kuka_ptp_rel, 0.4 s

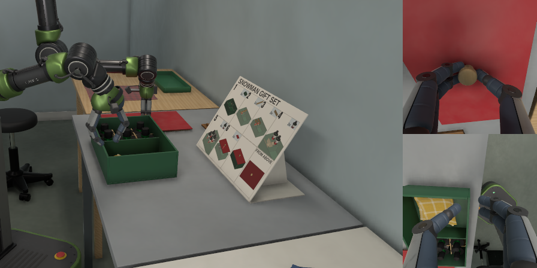R joints -9 -2 114 22 -78 147, 484 -113 152, 0 0 -100, -71 -70 0, 30, tips 0 -24 146, 12 23 146, -12 23 147. L joints 22 -3 94 -40 -90 -91, 389 421 28, 0 0 -100, -36 93 0, 17, tips 0 16 146, 12 -18 147, -12 -18 147. Torso joints 697. Base. Camera 995 -1148 636, -21 91 -37, 96 26 8

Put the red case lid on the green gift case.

R: PTP_REL {A1 -0.01, A2 2.18, A3 5.80, A4 -0.42, A5 -7.36, A6 3.03}
R: GRIP(29.9)
L: PTP_REL {A1 0.00, A2 -0.01, A3 10.88, A4 -0.53, A5 -8.27, A6 -7.03}
L: GRIP(0.0)
L: SET_thumb({thumb_x 0.0, thumb_y -22.3, thumb_z -14.1})
L: SET_index({index_x 0.0, index_y 17.5, index_z -8.5})
L: SET_middle({middle_x 0.0, middle_y 17.3, middle_z -8.6})
